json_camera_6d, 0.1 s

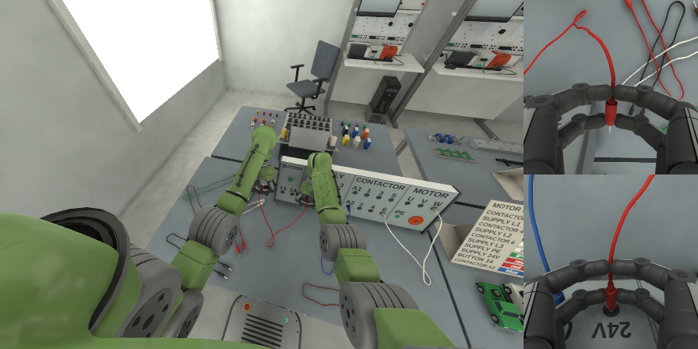R 214 145 839, -4 76 65, -97 -20 17, 0, tips 18 -7 129, 18 7 128, -18 11 131, -18 -12 131. L -1 69 730, -3 73 68, -97 -19 16, 0, tips 18 9 130, 18 -6 129, -18 -12 132, -18 11 132. Base. Head 14 50. Camera 1661, 0 -64 -77
{"right": {"position": [0.214, 0.145, 0.839], "rotation": [-0.254, 0.623, -0.740, -0.966, -0.197, 0.166], "gripper": 0.000, "thumb": [0.018, -0.007, 0.129], "index": [0.018, 0.007, 0.128], "middle": [-0.018, 0.011, 0.131], "ring": [-0.018, -0.012, 0.131]}, "left": {"position": [-0.001, 0.069, 0.730], "rotation": [-0.247, 0.650, -0.718, -0.968, -0.192, 0.159], "gripper": 0.000, "thumb": [0.018, 0.009, 0.130], "index": [0.018, -0.006, 0.129], "middle": [-0.018, -0.012, 0.132], "ring": [-0.018, 0.011, 0.132]}, "base": [0.000, 0.000, 0.000], "head": [0.252, 0.875]}

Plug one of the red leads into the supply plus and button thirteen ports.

{"right": {"position": [0.217, 0.139, 0.845], "rotation": [-0.253, 0.626, -0.737, -0.966, -0.196, 0.166], "gripper": 0.000, "thumb": [0.018, -0.001, 0.125], "index": [0.018, -0.004, 0.122], "middle": [-0.018, -0.005, 0.122], "ring": [-0.018, 0.005, 0.121]}, "left": {"position": [-0.001, 0.069, 0.731], "rotation": [-0.247, 0.649, -0.719, -0.968, -0.192, 0.159], "gripper": 0.000, "thumb": [0.018, 0.004, 0.127], "index": [0.018, 0.002, 0.125], "middle": [-0.018, 0.003, 0.124], "ring": [-0.018, -0.003, 0.124]}, "base": [0.000, 0.000, 0.000], "head": [0.252, 0.875]}
